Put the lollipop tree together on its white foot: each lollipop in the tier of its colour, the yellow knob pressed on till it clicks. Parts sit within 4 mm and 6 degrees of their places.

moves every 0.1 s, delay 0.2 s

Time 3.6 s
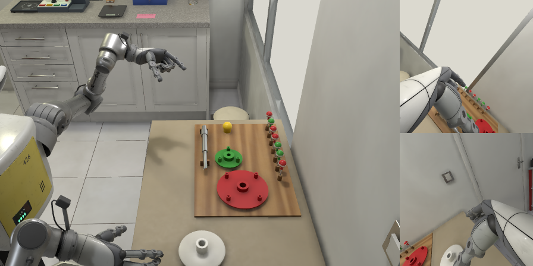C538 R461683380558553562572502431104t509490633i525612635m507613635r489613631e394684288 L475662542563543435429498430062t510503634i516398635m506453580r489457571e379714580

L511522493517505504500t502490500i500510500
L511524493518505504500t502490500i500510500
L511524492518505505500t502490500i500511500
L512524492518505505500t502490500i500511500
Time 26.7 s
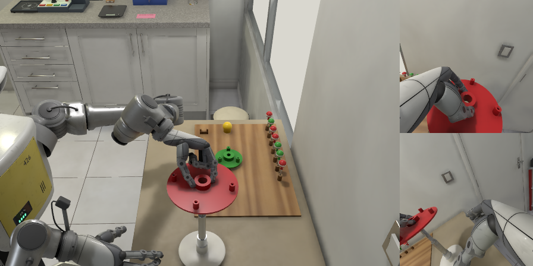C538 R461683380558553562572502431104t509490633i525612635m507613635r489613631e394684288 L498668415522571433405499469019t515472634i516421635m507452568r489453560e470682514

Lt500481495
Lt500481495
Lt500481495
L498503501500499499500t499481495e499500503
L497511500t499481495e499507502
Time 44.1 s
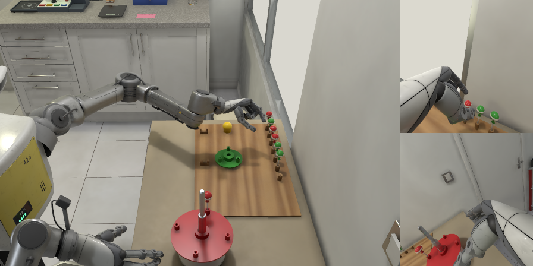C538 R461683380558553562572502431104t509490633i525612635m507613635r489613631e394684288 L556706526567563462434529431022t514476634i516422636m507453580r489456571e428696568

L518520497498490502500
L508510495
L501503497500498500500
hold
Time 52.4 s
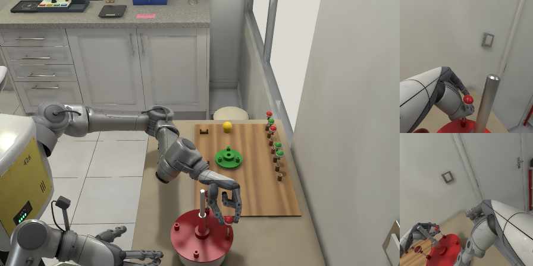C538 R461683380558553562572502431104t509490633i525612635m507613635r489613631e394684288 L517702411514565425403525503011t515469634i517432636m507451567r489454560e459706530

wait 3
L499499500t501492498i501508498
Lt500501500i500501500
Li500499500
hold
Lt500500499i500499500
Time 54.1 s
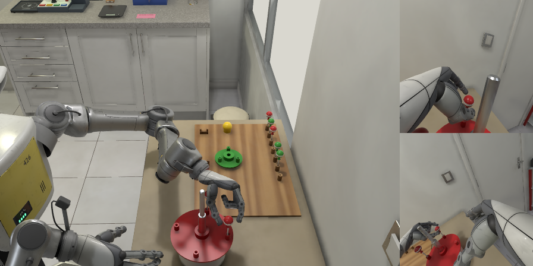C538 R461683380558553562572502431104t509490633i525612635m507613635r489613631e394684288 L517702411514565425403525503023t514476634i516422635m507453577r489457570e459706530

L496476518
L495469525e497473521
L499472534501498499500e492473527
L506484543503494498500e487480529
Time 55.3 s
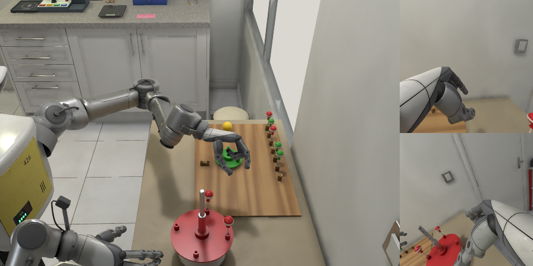C538 R461682380558553562572502431104t509490633i525612635m507613635r489613631e394684288 L529693457537572441408534482022t514476634i516422635m507453579r489457571e443690558

L517507549506489496500e486499512
L516507549506489497500e487499511
L517506550505488497500e488499510
L517507549505488496500e490499508
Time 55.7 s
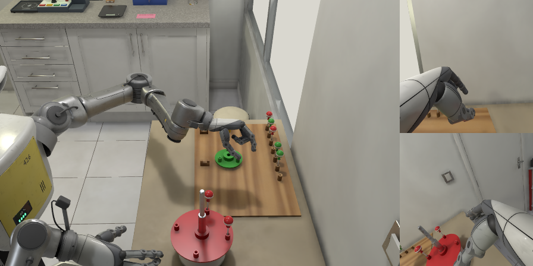C538 R461683380558553562572502431104t509490633i525612635m507613635r489613631e394684288 L537697479550574455413541471022t514476634i516422635m507453579r489457571e436689565

L517507549506489496500e491502506
L517507549507489496500e493504504
L517506549506488496500e496505502
L517507549506488496500e497506501
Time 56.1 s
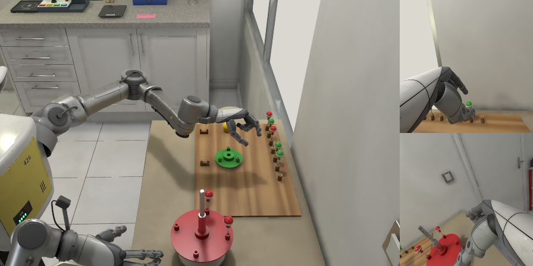C538 R461682380558553562572502431104t509490633i525612635m507613635r489613631e394684288 L545700501560574470421547461022t514476634i516422635m507453579r489457571e431688568

L518507548506489496500e498507500
L518508548506489496500e500510498
L520513543506488496500e505517493
L524520536507487495500e512523486
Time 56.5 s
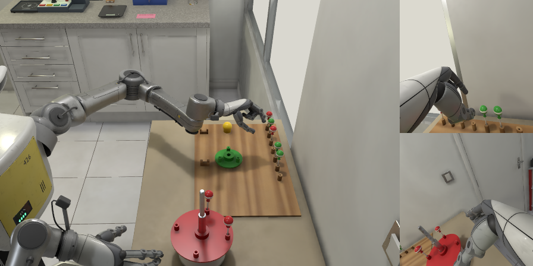C538 R461683380558553562572502431104t509490633i525612635m507613635r489613631e394684288 L553703523567573487431555453022t514476634i516422635m507453579r489457571e429690569

L524525524506488496500
L520524511504491497500
L512516503503495498500
L504507499
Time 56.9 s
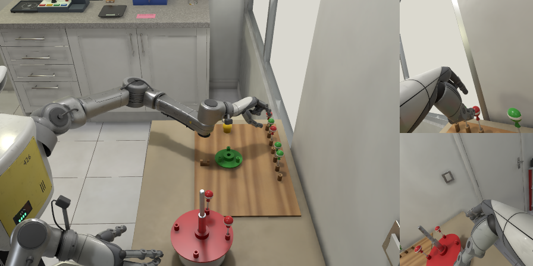C538 R462683380558553562572502431104t509490633i525612635m507613635r489613631e394684288 L564712537572570504442562447022t514476634i516422635m507453579r489457571e435700563

hold
L498498499500499499500
hold
L499499499500500500500
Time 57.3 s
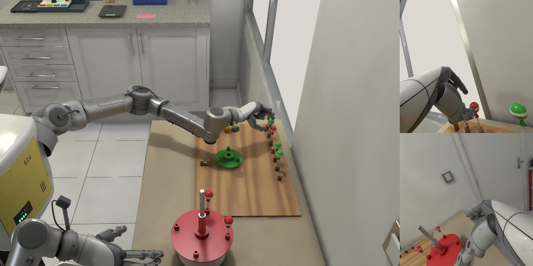C538 R461682380558553562572502431104t509490633i525612635m507613635r489613631e394684288 L566716538572569508445564447022t514476634i516422635m507453579r489457571e436702561

hold
L500500500
L504505500
L508512500
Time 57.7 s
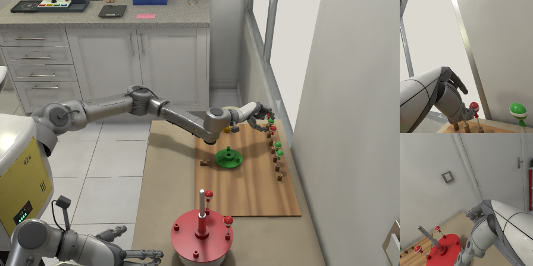C538 R461683380558553562572502431104t509490633i525612635m507613635r489613631e394684288 L566716538572568508445564447022t514476634i516422635m507453579r489457571e436702561

L511516500
L511516501
L506509500
hold
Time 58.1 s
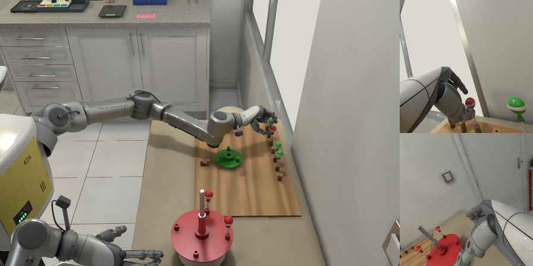C538 R462683380558553562572502431104t509490633i525612635m507613635r489613631e394684288 L571722538572569508445564447022t514476634i516422635m507453579r489457571e439706556

hold
hold
hold
hold
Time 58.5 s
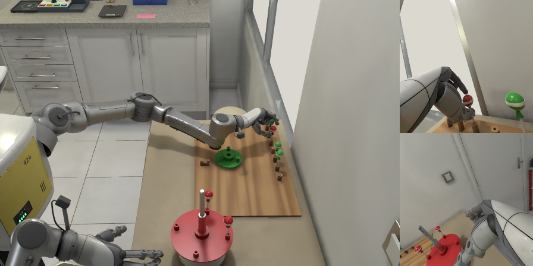C538 R461683380558553562572502431104t509490633i525612635m507613635r489613631e394684288 L571723538572568508445564447022t514476634i516422635m507453579r489457571e439707556

hold
hold
L499498499
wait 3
Lt501497500i500502500
Lt501495500i500504500
hold
Lt501496500i500504500
Lt501496500i500504500
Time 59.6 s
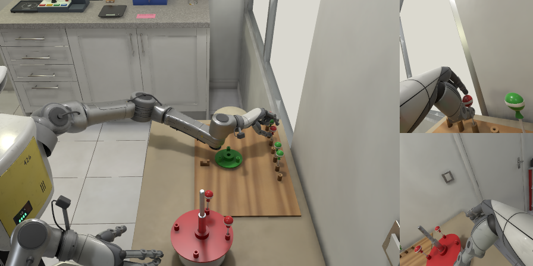C538 R461683380558553562572502431104t509490633i525612635m507613635r489613631e394684288 L571723538572568508445564447017t515473634i516425635m507453579r489457571e439707556

Li500504500
Lt501497500i500504500
Lt500499500i500502500
Lt500493498i501507498m500500499r500500498
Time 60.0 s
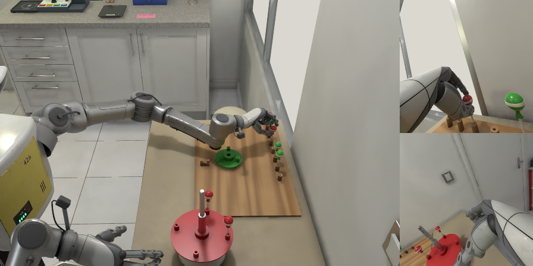C538 R461683380558553562572502431104t509490633i525612635m507613635r489613631e394684288 L571723538572568508445564447012t515469634i516428635m507453579r489457571e439707556

Lt501487496i502513496m500500496r500500497
L498494499t501485496i502514496r500500497
L498485499t501485496i502514496m500500497r500500497e502491502
L498473499500501500500t501485496m500500497r500500497e503485504
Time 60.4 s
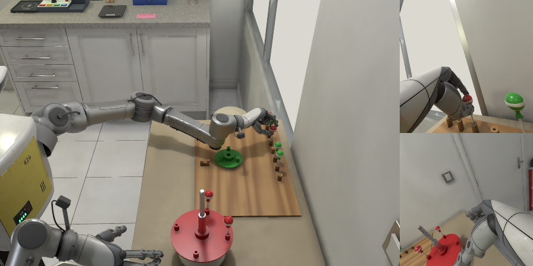C538 R461683380558553562572502431104t509490633i525612635m507613635r489613631e394684288 L571723538572568508445564447010t516468634i517430635m507453576r489457568e439707556

L498462498t501485496m500500497r500500497e504481504
L494459488500502500500t501485496m500500497r500499497e504482503
L488462472500505500500t501485496m500500497r500499497e503484503
L483467459500507500500t501486496m500500497r500499497e504487501
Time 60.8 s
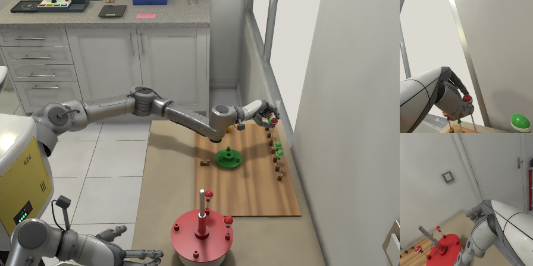C538 R461682380558553562572502431104t509490633i525612635m507613635r489613631e394684288 L570709536573568507444564448009t516467634i517430635m507453573r489456564e440699558

L482470454500508500500t501486496m500500497e505489499
L481472453500508500500t501486496m500499498r500499498e506491497
L481472453500508500500t501485496e508491495
L481472453500508500500t501485496m500498499r500498499e509491494
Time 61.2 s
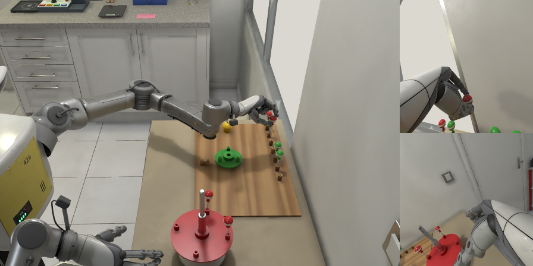C538 R461683380558553562572502431104t509490633i525612635m507613635r489613631e394684288 L563696517573568499439564454010t516468634i517430635m507453569r489455561e441694559

L482472453500508500500t501486496e511490492
L482472454500508500500t501486495
L481471453500509500500t501486495
L481472453500509500500t501486496
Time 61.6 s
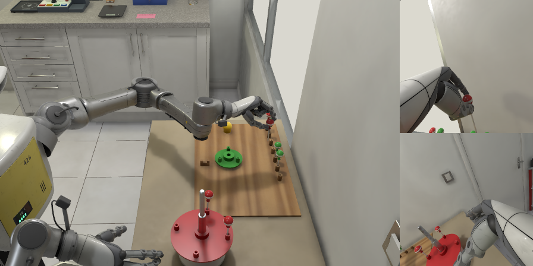C538 R461683380558553562572502431104t509490633i525612635m507613635r489613631e394684288 L556685497573568491434565461011t516467634i517430635m507451568r489453560e445690556

L481471454500508500500t501486496e517490483
L481471454500508501500t501486496e517487483
L481472453500508501500t501485496e518489480
L482472453499508500500t501485496e519490477
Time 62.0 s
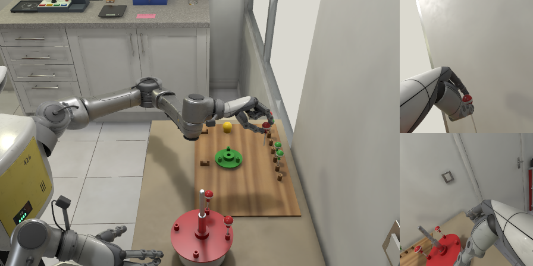C538 R461683380558553562572502431104t509490633i525612635m507613635r489613631e394684288 L547672474570569481429564471011t516468634i517430635m507451568r489453560e451686550

L482471453499509500500t501485496e518489477
L481472454500509500500t501485496e518488475
L481472454500508500500t501485496e518488473
L480473454500508500500t501485496e517487472
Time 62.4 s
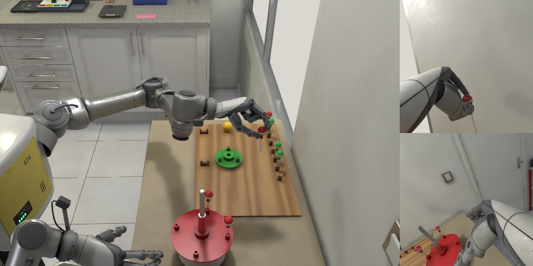C538 R461683380558553562572502431104t509490633i525612635m507613635r489613631e394684288 L541662457568569473426564478011t516468634i517430635m507451568r489453560e459681541

L480475453500509500500t501486496e516488471
L477479453500509500500t501485496e515489470
L473487453500509500500t501485496e513493471
L469495454499510500500t501485496
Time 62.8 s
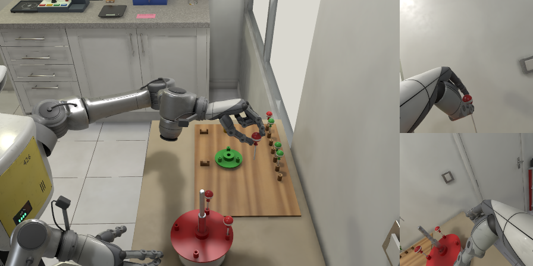C538 R461683380558553562572502431104t509490633i525612635m507613635r489613631e394684288 L531651433563569465424564489011t516467634i517430635m507451568r489453560e466675528

L466505457499510500500t501485495
L465513461500510500500t501485495
L464521465500509500500t501485496e505514482
L463528469500509500500t501486496e503517486
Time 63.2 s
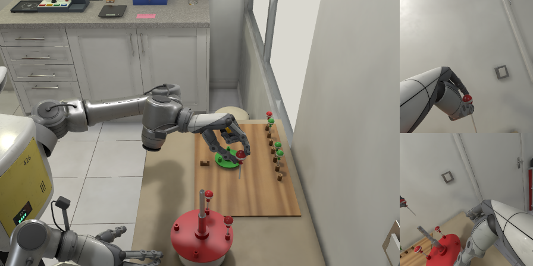C538 R461683379558553562572502431104t509490633i525612635m507613635r489613631e394684288 L518653417559569457423564498010t516467634i517430635m507451568r489453560e470677517

L463532472500509500500t501486496
L463534473500509501500t501485496
L464534474500508501500t501485496
L470539478500507500500t501485496e498527488
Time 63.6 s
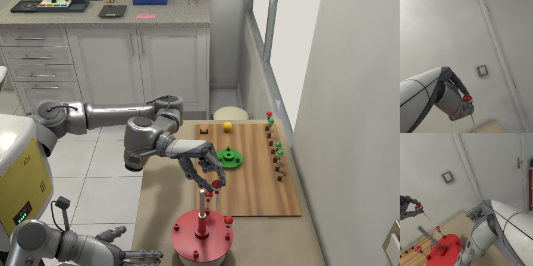C538 R461683380558553562572502431104t509490633i525612635m507613635r489613631e394684288 L503667404553569450424564508011t516468634i517430635m507451568r489453560e471685511

L480546486t501485495e495531496
L489547494500502500500t501485495
L495541499t501485495
L499529501500501501500t501486496
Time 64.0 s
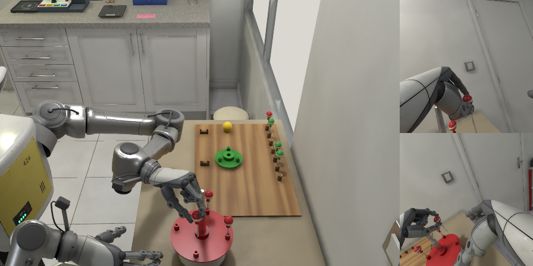C538 R461683379558553562572502431104t509490633i525612635m507613635r489613631e394684288 L493685396550569447425565513010t516467634i517430635m507451568r489453560e469698507

L499517501
L499507501
hold
hold
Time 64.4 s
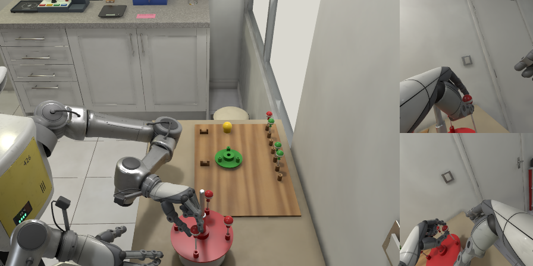C538 R461683379558553562572502431104t509490633i525612635m507613635r489613631e394684288 L493694396549569446424564513011t516467634i517430635m507451568r489453560e467705509

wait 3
L499499502
hold
L499499502
hold
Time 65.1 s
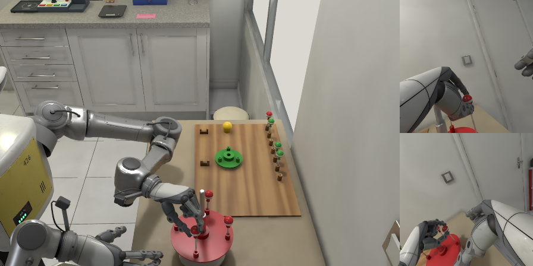C538 R461683379558553562572502431104t509490633i525612635m507613635r489613631e394684288 L493694397549569447424564513011t516467634i517430635m507451568r489453560e467705509

hold
L500505501e499501503
L500510501500500501500
L500512502
L499510501
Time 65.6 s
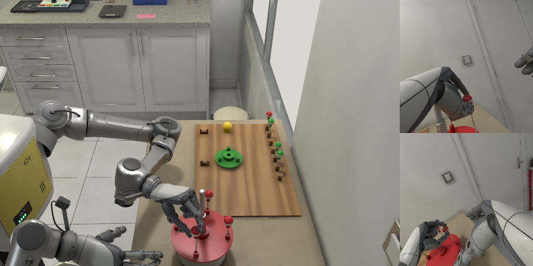C538 R461683379558553562572502431104t509490633i525612635m507613635r489613631e394684288 L493696397548569447424563513011t516467634i517430635m507451568r489453560e466706510

L499511501
L499512501
L499508501
hold
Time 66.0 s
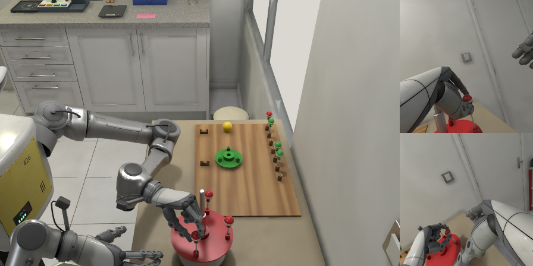C538 R461683379558553562572502431104t509490633i525612635m507613635r489613631e394684288 L493702397548570447423563513011t516467634i517430635m507451568r489453560e464710511

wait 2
Lt501493498i501507498
Lt500501500i500501500
Li500499500
hold
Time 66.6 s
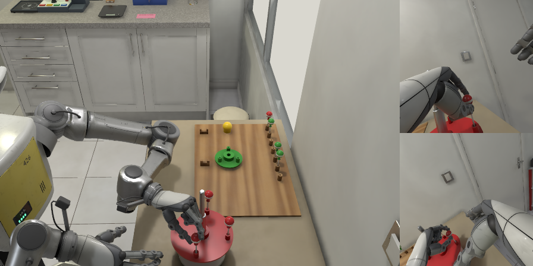C538 R461683379558553562572502431104t509490633i525612635m507613635r489613631e394684288 L493702397548570447424563513012t515469634i517430635m507451568r489453560e464710511

Lt500500499i500499500
Lt500501500i500499500
Lt499504500i500496500
hold
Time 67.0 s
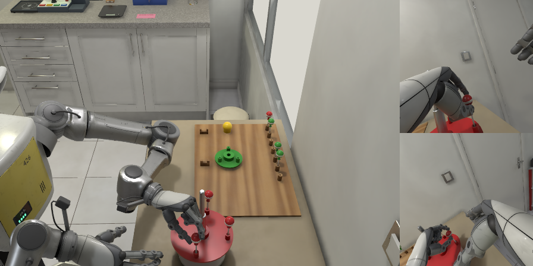C538 R461683379558553562572502431104t509490633i525612635m507613635r489613631e394684288 L493702397548570447424563513015t515470634i517427635m507451568r489453560e464710511

Lt499504500m500501504r500502504
Lm500502508r500501506
L497494504t500502500m500502508r500501506
L493485508i500499500m500500506r500501506e503489505
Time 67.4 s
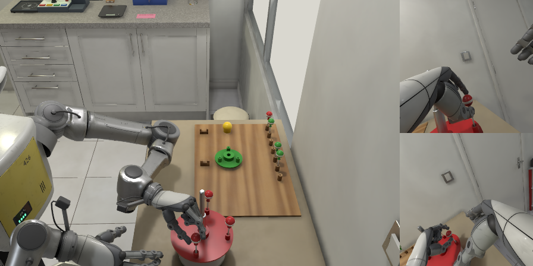C538 R461683379558553562572502431104t509490633i525612635m507613635r489613631e394684288 L493702397548570447423563513020t515474634i517424635m507453574r489455565e464710511

L490471511m499500504e506480504
L490457511i499499500m499500503r500501503e509473500
L492449510m500500502r500501502e511466499
L493445508e511462496
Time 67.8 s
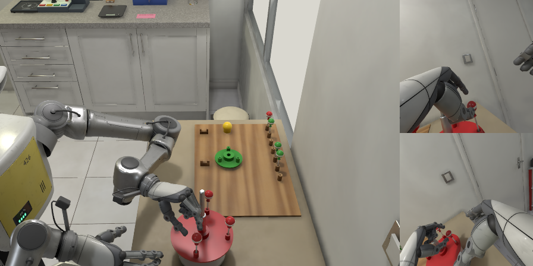C538 R461683380558553562572502431104t509490633i525612635m507613635r489613631e394684288 L490691401548569446424563513021t514475634i517423635m506453579r489456570e467703512

L498449515499499501500e507464505
L504458528498496501500
L511472541497494501500
L517486549496493501500e486496540
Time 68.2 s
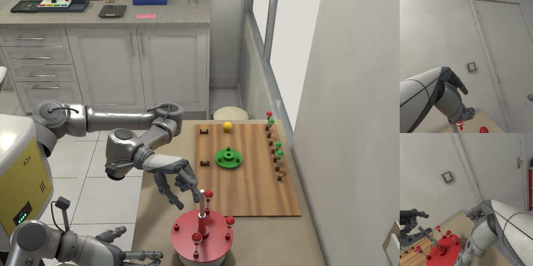C538 R461683379558553562572502431104t509490633i525612635m507613635r489613631e394684288 L490671407548569447423562511021t514475634i516423635m507453580r489457571e469689515

L521497552496492502500e481502545
L521500552496492502500e477505547
L520502552496491502500e475505546
L520504552496491502500e473505543
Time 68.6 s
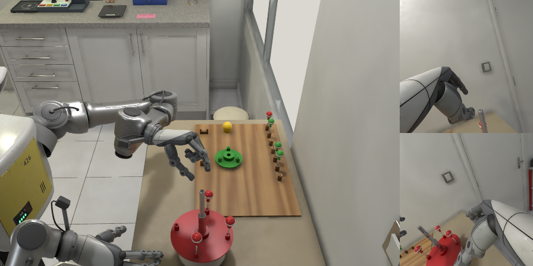C538 R461682380558553562572502431104t509490633i525612635m507613635r489613631e394684288 L499668428552568448420560499021t514475634i516423635m507453580r489457571e462688533

L521506551496491502500e472506540
L521507551496491502500e470505538
L520510551496491502500e469505535
L520512550496491501500e468505533
